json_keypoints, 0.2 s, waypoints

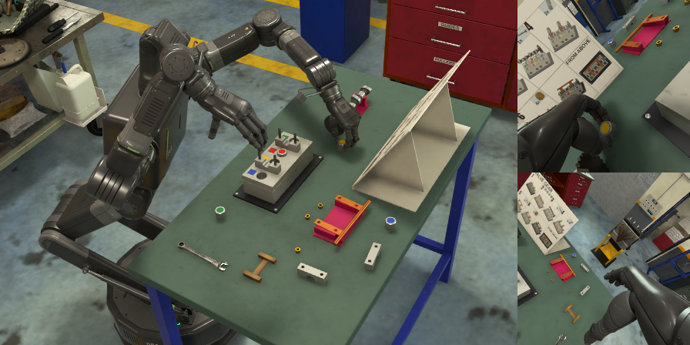R 429 -322 1239, 0 0 -100, 100 0 0, 96, tips 15 -12 123, 21 106 124, 4 106 125, -13 107 122, -28 104 102. L 606 131 879, 0 0 -100, -82 57 0, 22, tips 16 -27 125, 24 -64 125, 6 -64 125, -10 -40 58, -21 -39 53. Camera 797 -1372 2119, -22 71 -67, 97 23 -7
{"right": {"points": [429.4, -322.1, 1359.0, 371.2, -321.9, 1239.1, 487.2, -322.1, 1238.9], "thumb": [14.9, -12.0, 123.1], "index": [21.1, 105.6, 124.2], "middle": [3.9, 106.3, 125.3], "ring": [-12.6, 106.7, 121.6], "little": [-28.2, 104.3, 102.2]}, "left": {"points": [605.7, 130.9, 999.0, 588.4, 143.1, 879.0, 622.9, 119.3, 879.0], "thumb": [15.6, -27.1, 124.6], "index": [23.7, -64.3, 124.9], "middle": [5.9, -63.7, 125.5], "ring": [-9.9, -40.5, 58.4], "little": [-21.1, -39.5, 53.2]}}

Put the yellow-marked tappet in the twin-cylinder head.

{"right": {"points": [429.0, -322.5, 1358.9, 370.8, -322.3, 1239.0, 486.8, -322.5, 1238.9]}, "left": {"points": [602.3, 127.3, 1014.7, 591.1, 135.3, 894.7, 614.3, 119.4, 894.8], "thumb": [15.5, -40.1, 121.6], "index": [23.0, -59.7, 123.5], "middle": [5.9, -55.7, 122.5], "ring": [-9.5, -41.4, 56.9], "little": [-21.0, -40.4, 51.9]}}
